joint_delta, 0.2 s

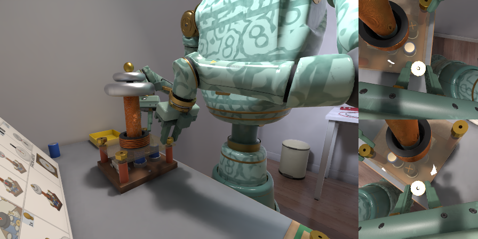R joints -10 19 -4 126 68 -104 -1, 339 -203 878, 30 37 -88, 78 -63 0, 29. L joints 40 20 -72 105 73 -84 7, 330 -50 879, 0 -47 -88, -100 1 0, 29. Torso joints 406. Base. Camera 589 339 1046, -59 -77 -23, -79 61 -2

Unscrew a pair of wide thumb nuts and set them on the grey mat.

R526539487475570490437490 L475500505527432491614490 B500500500
